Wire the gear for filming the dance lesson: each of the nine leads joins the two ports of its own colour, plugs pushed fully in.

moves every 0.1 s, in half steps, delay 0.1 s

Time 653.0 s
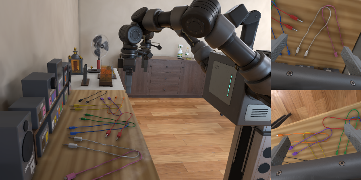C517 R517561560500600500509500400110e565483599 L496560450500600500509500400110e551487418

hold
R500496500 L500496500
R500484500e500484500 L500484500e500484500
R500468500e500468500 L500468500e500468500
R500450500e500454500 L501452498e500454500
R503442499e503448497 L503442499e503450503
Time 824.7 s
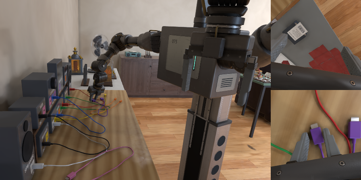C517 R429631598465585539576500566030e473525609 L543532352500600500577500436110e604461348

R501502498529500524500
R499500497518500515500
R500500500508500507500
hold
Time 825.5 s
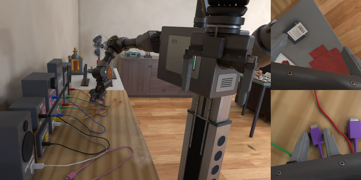C517 R429631597455574550575501567030e468529603 L543532352500600500577500436110e604461348

R504502501501458498500
R505502508501458498500
R502500505500470500460
R501500503500484500500
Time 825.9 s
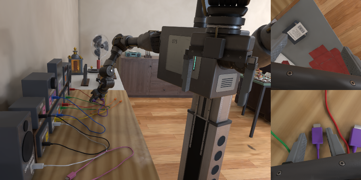C517 R429631598445574538556500583040e478525613 L543532353500600500577500436110e604461348

hold
R500500500500498500500
hold
hold
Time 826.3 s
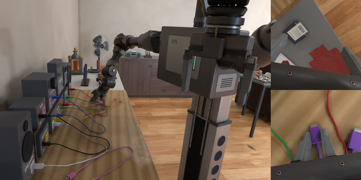C517 R429631598444574536554500584020e479525614 L543533352500600500577500436110e604461348

hold
hold
hold
R498466495500498500500
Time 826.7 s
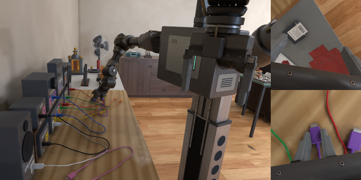C517 R430631598444574536554500584020e479525614 L543532352500600500577500436110e604461348

R496430488500496500500
R491400467500492500500
R486392441500486500500
R480398413500480500500
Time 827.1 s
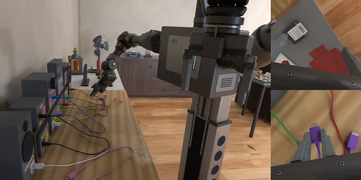C517 R428615592442575533549500587020e485520618 L543532353500600500577500436110e604461348

R475412394500476500500
R476428379502472501500
R479438372502470501500
R483448365501470503500
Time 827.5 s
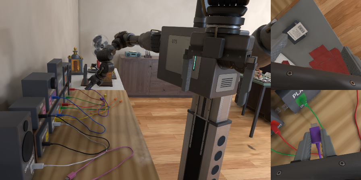C517 R424600570437574522533500595020e475520611 L543532352500600500577500436110e604461348

R487454360499470502500e399482401
R493462358500468500500e396452385
R496464361500468500500e408430377
R498470360502468501500e418422361
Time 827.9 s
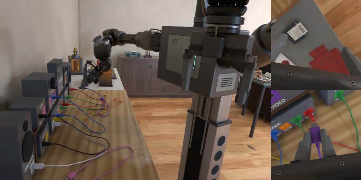C517 R422592543433574508512500599020e456513590 L543533352500600500577500436110e604461348

R501474359500470500500e432430358
R505482358500470500500
R504488362500472500500
R478496380500476500500
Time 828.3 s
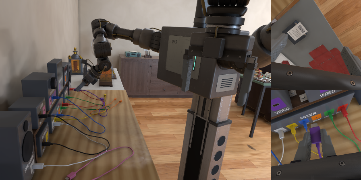C517 R423588516432573495492500600020e445503563 L543532352500600500577500436110e604461348

R446502406498482499500
R429506445498490499500
R433506474 L499498504
R457504494
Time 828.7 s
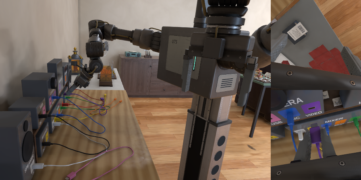C517 R412589502433574490484500599020e444507561 L543532352500600500577500436110e604461348

R481502499
hold
hold
hold
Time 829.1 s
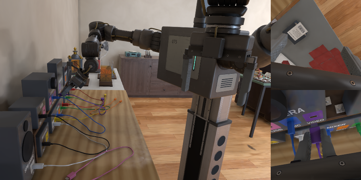C517 R409589502433574489484500599020e444508563 L543532352500600500577500436110e604461348

hold
hold
R501500503
hold
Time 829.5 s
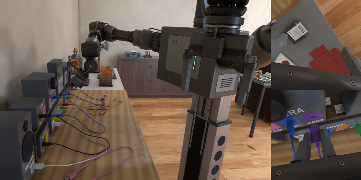C517 R409589502433574489484500599020e444508563 L543532352500600500577500436110e604461348

R501500503
hold
hold
hold
R490498498e502492501
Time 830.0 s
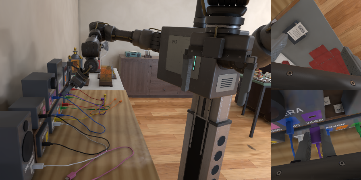C517 R409589502433574489484500599020e444508563 L543532352500600500577500436110e604461348

R482498497501500498500
R484500498
hold
hold
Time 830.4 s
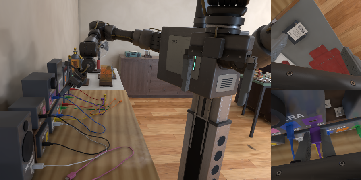C517 R407589502434574490484500599020e444507563 L543532352500600500577500436110e604461348

hold
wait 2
R501498498
hold
hold
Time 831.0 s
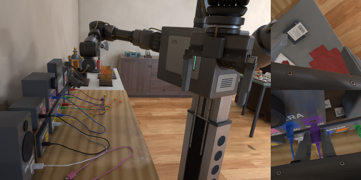C517 R407589502434574489484500599020e444507563 L543532352500600500577500436110e604461348

hold
R494500498
R486500497
R478500496
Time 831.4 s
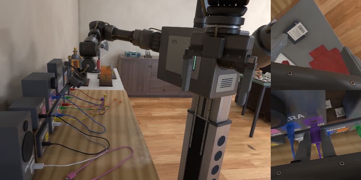C517 R406589502434574489484500599020e444507563 L543532352500600500577500436110e604461348

R472500496
R467500496
R460502493
R462502494499500504500
